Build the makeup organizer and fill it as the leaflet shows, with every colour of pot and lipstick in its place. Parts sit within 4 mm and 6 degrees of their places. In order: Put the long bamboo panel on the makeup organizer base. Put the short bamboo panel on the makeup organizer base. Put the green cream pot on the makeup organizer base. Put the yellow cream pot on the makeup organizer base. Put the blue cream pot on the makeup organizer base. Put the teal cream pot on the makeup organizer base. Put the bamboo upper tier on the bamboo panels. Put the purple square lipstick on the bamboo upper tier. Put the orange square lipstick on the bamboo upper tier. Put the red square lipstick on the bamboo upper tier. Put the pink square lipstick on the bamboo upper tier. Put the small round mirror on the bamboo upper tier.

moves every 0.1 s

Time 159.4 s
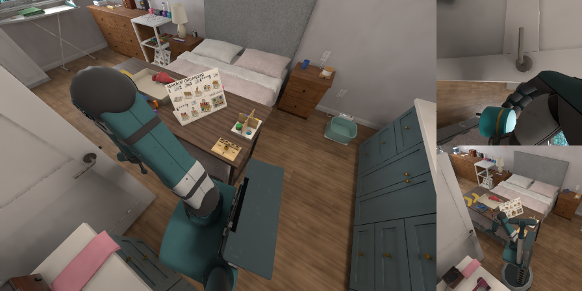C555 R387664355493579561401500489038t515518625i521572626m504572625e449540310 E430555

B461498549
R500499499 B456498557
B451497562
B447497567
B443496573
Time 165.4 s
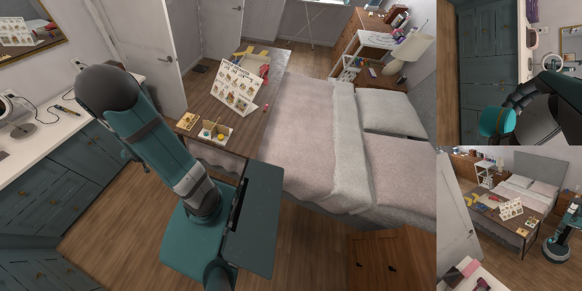C555 R392664359495579561400499493038t515518625i522572625m504572625e450540311 E430555

R539501528500511500500
R544501532500513500500
R545501534500514500500
R546502535500514500500
R547502536500514499500
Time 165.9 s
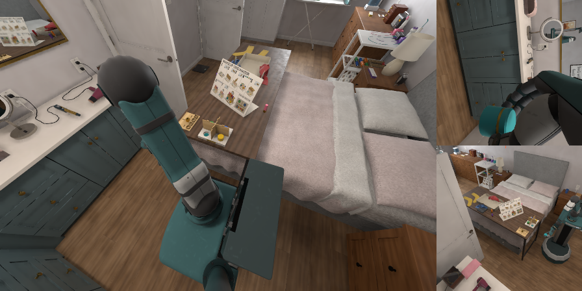C555 R414665374510579560401499517038t515518625i522572625m504572625e457539318 E430555

R547502536500515499500
R547501536500515500500
R548501535500515500500
R548501535500514499500
R548502535500514499500
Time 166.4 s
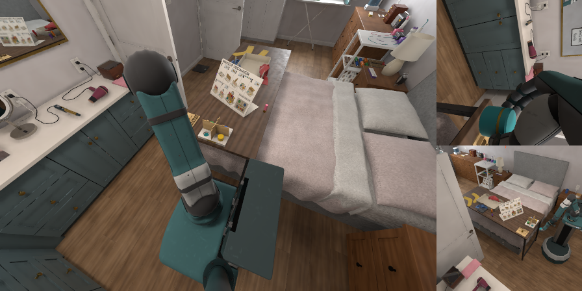C555 R437666392525580555409500541038t515518625i522572625m504572625e465540325 E430555

R548502536500514499500
R548501536501514500500
R548501535501513500500
R548501535500513500500
R548501534500512499500
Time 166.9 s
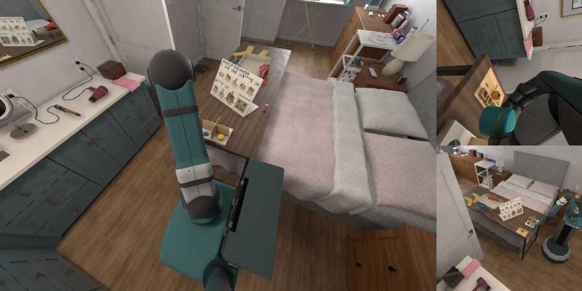C555 R461667409537580548421499561038t515518625i522572625m504572625e474542333 E430555

R547501533500512499500
R543503530500510500500
R531507522500507500500
R518510513501504500500
R508508505
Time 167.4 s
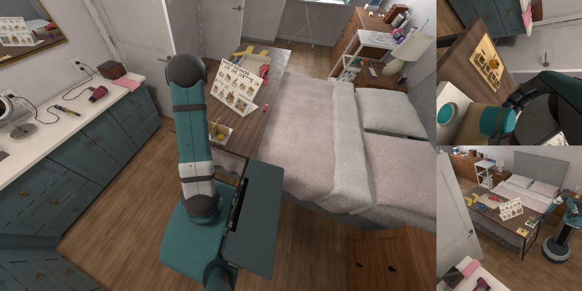C555 R476671420543580543430499571038t515518625i522572625m504572625e480547340 E430555

R504503502
hold
hold
R500511500
R499522500t502510498m500497499
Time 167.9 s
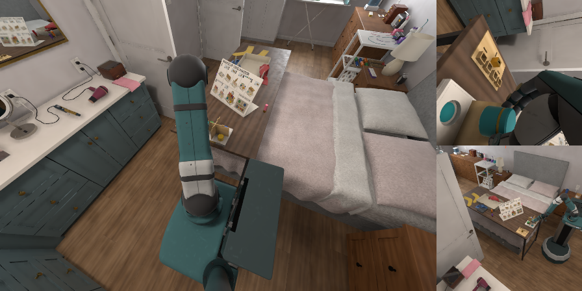C555 R477674420543579543430499571038t515518625i522572625m504572625e480549343 E430555

R499528501499500500500
R499527501
R499527500
R499526499
R499521499
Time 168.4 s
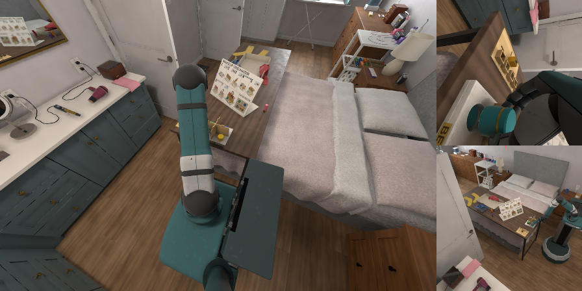C555 R476688420543580542430500571038t516518624i522572625m504572625e479559352 E430555

R499514500
R500510500
R500508500
R500507500
R499507500
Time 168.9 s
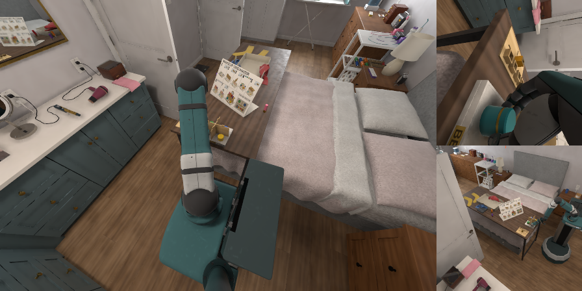C555 R476693420543580542430500571038t516518624i522572625m504572625e479563356 E430555

R499506500
R500505500
hold
Rt500510499
hold
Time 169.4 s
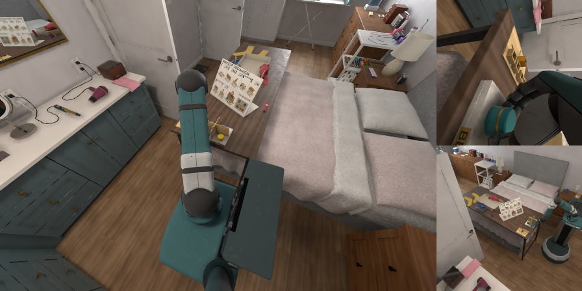C555 R476695421543580542430500571038t516518624i522572625m504572625e478565357 E430555

hold
R500501500t500505500i500497500m500499500
Rt501500500i500501500m500499500
Rt501498500i500502500m500502500
Rt501496500i500504500m500505500
Rt500495500i500507500m500507500
Rt500497500
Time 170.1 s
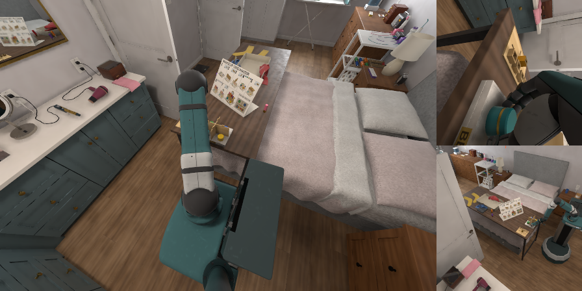C555 R476695421543580542430500571047t516514625i522576626m504577625e478565357 E430555

Rt499500500
Ri499501500
hold
hold
R500490499
R500479499
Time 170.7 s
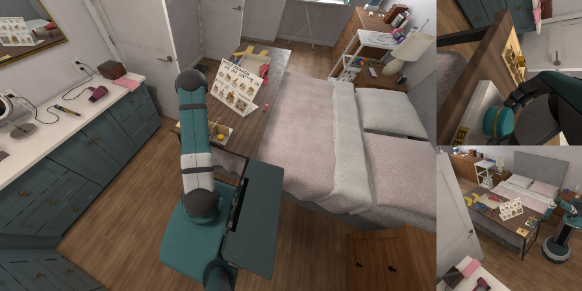C555 R476692420543580542430500571050t515514625i521580626m504580625e479564356 E430555

R500472500
R500470500
R500466500
R500464500500501501500t500505500i500495500m500495500
R501470499498506506500
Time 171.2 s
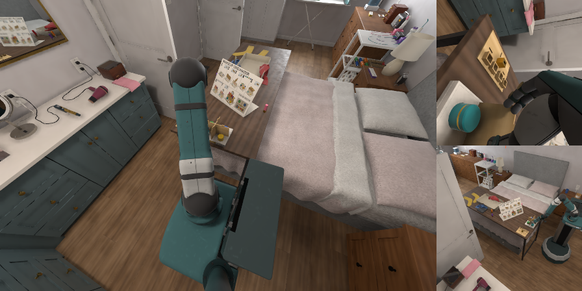C555 R476676420542580542431499572046t515516625i521577626m504577625e480552346 E430555

R503479498496510510500t500501500i500499500m501500500
R504488497495513512500t500506499i500496499m500498500
R504493497495513513500t500501500i500499500m500499500
R503495497495514513500t500505499i500496500m500497500
R503495497495514513500t500499500i501500500m500499500
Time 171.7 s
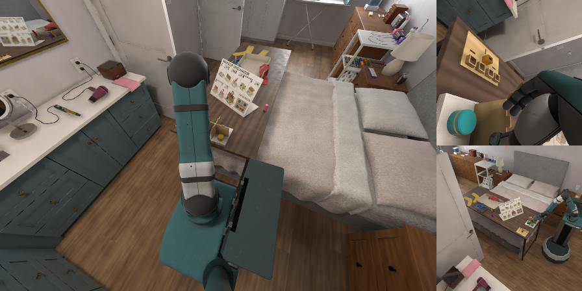C555 R477671418531592526450492586038t515521624i521573625m504574625e482546340 E430555

R504496496495514512500
R504496496495514512500i500501500
R504496496496514512500
R503496497496515512500
R503496496496515512500
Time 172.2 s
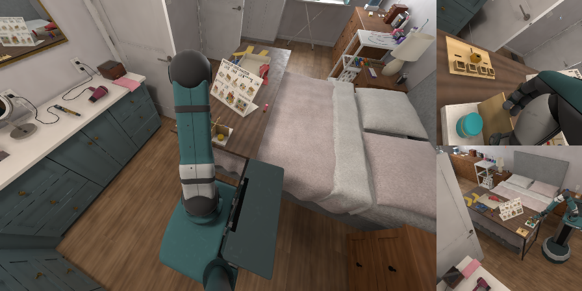C555 R478669416516598513473491596039t515520624i521574625m504574625e483544337 E430555

R504496496496515512500
R504496496496515511500
R504496496496515511500
R504497496496515511500
R504497496496515511500
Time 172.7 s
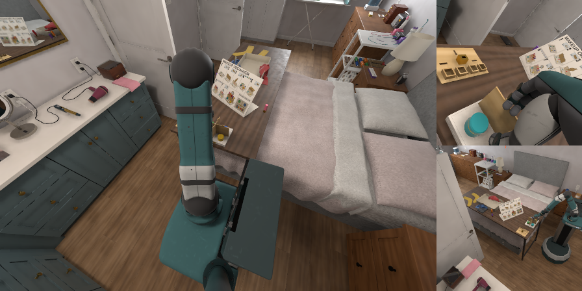C555 R479667413496600504504497600039t515520624i521574625m504574625e485542334 E430555

R504497495496515511500
R504496495496515510500
R504496495496515510500
R504497495496516510500
R504497495496516510500
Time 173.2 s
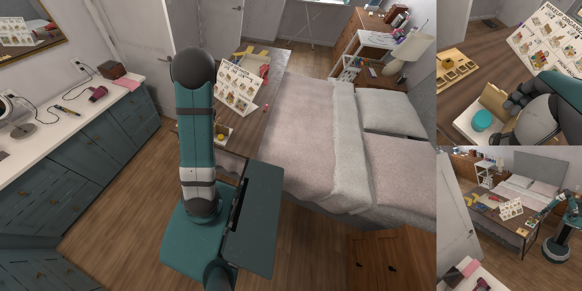C555 R480666411479598500528506596039t515520624i521574625m504574625e486541332 E430555

R504497495496516510500
R504497495497516509500
R504497495497515509500
R503498496497511507500
R502499498498507504500
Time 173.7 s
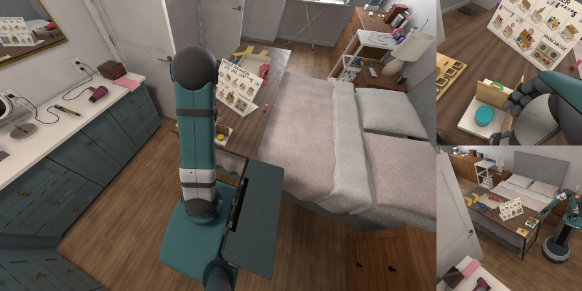C555 R481664408463593502551518584039t515520624i521574625m504574625e487539330 E430555

R501499499499504502500
hold
hold
hold
B502500499
B509500496
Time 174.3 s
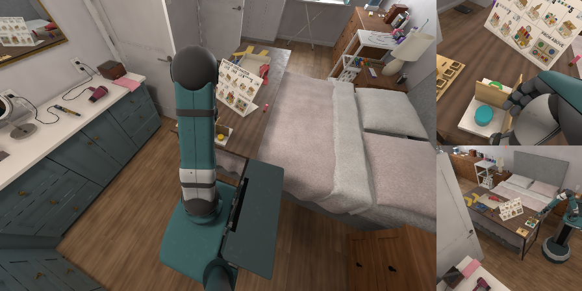C555 R481664408462593503553519583039t515520624i521574625m504574625e487539329 E430555

B520500491
B531500486
R498501501 B541499481
B550499477
R501500501 B558499475
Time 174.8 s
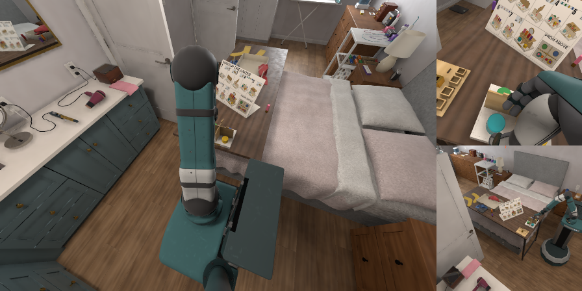C555 R481664408462593503553519583039t515520624i521574625m504574625e487539330 E430555

B563498473
B567498470
B570498470
B572498470
B571498469
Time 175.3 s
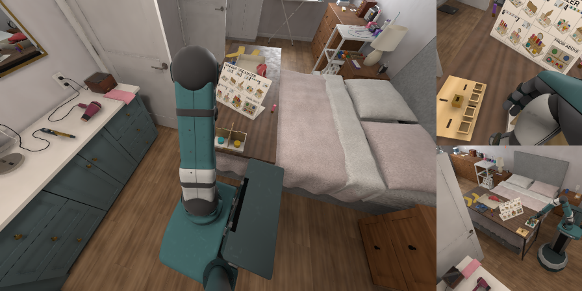C555 R482664408462593503553519583039t515520624i521574625m504574625e487539330 E430555

B568498471
B563498473
B557498475
B550499479
B541499483
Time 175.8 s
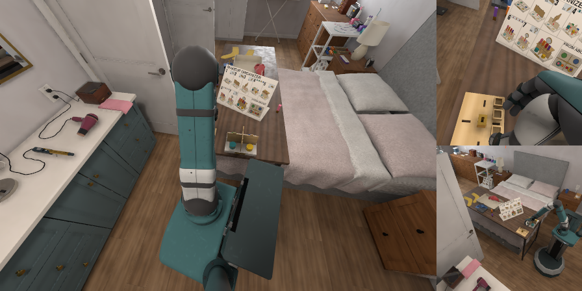C555 R482664408462593503553519583039t515520624i521574625m504574625e488539329 E430555

R500500499 B532499487
B521500491
B510500497
hold
hold
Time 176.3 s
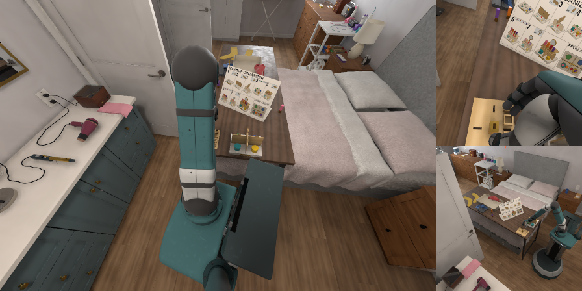C555 R482664408462593503553519583039t515520624i521574625m504574625e487539329 E430555

hold
hold
hold
hold
R500505501501497498500
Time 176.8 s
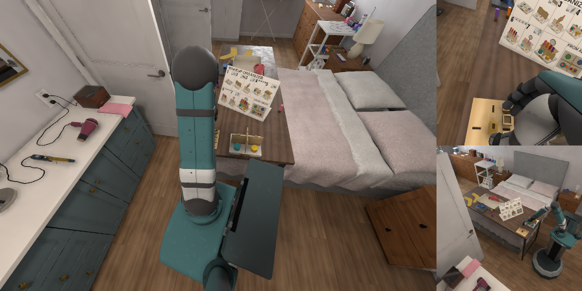C555 R482664408462593503553519583039t515520624i521574625m504574625e487539330 E430555

R500510503501494496500
R500516505502491494500
R501521506502489493500
R501524506503487492500
R500525507503486491500
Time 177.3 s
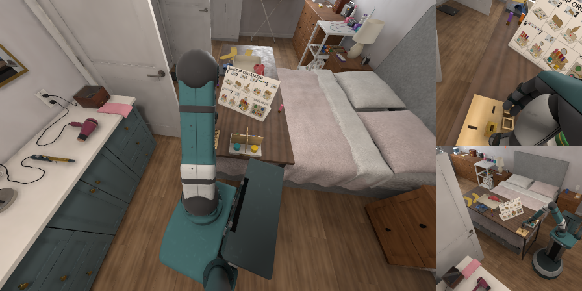C555 R482673410472596500540511591039t515520624i521574625m504574625e487544337 E430555

R500525507503486491500
R500525507503486491500
R501523506503487491500
R501521506503488492500
R500516504502491494500
